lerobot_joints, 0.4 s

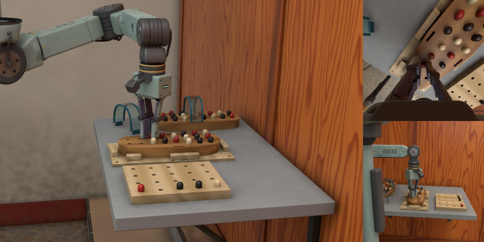R joints -37 103 82 118 75 91 55, 613 -166 57, 0 0 -100, 69 -72 0, 11. Torso joints 585. Camera 483 -1427 465, 15 95 -29, 99 -15 3
{"j1.pos": -37.4, "j2.pos": 103.0, "j3.pos": 82.2, "j4.pos": 117.7, "j5.pos": 74.8, "j6.pos": 90.7, "j7.pos": 55.1, "grip.pos": 9, "t1.pos": 584.8}

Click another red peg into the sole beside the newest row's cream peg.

{"j1.pos": -37.6, "j2.pos": 102.8, "j3.pos": 82.4, "j4.pos": 118.2, "j5.pos": 75.4, "j6.pos": 90.2, "j7.pos": 54.9, "grip.pos": 22, "t1.pos": 584.9}
